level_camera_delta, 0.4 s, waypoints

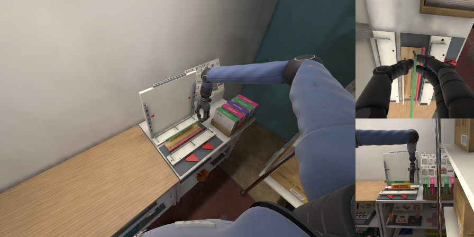R 181 760 727, -3 100 -9, 62 -5 -78, 1, tips 0 -12 176, 15 11 178, -15 11 178. Base. Camera 1747, 0 72 69, 100 0 0

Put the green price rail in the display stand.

R470498540503501499499t500521489i500483493m500483492 B500500500
